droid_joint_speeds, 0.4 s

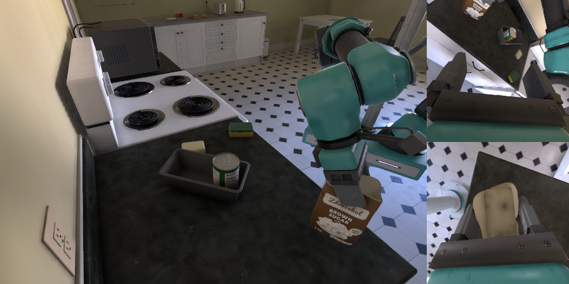R joints -20 55 44 10 79 108, 769 5 202, -1 50 -87, 100 2 0, 60. L joints -26 -7 123 137 -13 64, 428 65 356, 79 -40 -46, -10 -83 55, 94. Camera 1156 -27 526, -64 -50 -59, -60 80 -3

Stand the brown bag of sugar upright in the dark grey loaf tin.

[0.18, -0.25, -0.02, -0.16, -0.03, 0.56, 0.46, 0.00, 0.00, 0.00, -0.01, 0.00, 0.01, 0.00]
